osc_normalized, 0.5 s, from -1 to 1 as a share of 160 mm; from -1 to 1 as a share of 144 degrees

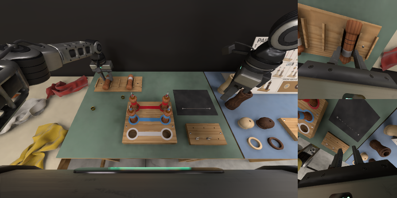R 341 -290 196, 0 0 -100, 77 -64 0, 30. L 597 270 32, 0 0 -100, 0 100 0, 39. Base. Head 0 55. Camera 112 0 489, 57 0 -82, 0 -100 0

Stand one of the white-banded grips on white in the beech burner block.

[0.000, 0.000, 0.000, 0.000, 0.000, 0.000, 0.45, -0.001, 0.001, -0.005, 0.000, 0.000, 0.000, 1.00, 0.000, 0.000, 0.000, 0.000, 0.000]
